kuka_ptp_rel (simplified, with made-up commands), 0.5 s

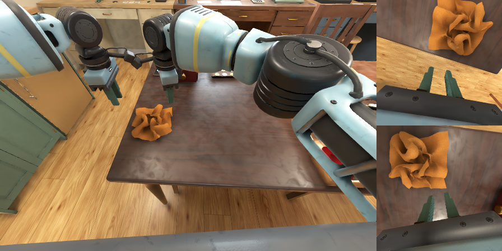R joints 131 -8 -99 43 102 -87 -53, 628 43 80, 0 1 -100, 97 22 1, 25. L joints 134 35 -98 81 98 -89 -46, 606 222 101, 0 0 -100, -100 1 0, 28. Torso joints 289. Base. Head -3 52. Camera 224 -4 423, 61 -3 -79, -5 -100 0

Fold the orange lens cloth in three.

R: PTP_REL {A1 -2.72, A2 -3.36, A3 -0.30, A4 -5.68, A5 -1.39, A6 1.09, A7 -2.35}
L: PTP_REL {A1 -0.38, A2 -0.41, A3 0.10, A4 -1.85, A5 -0.07, A6 -0.08, A7 -0.87}
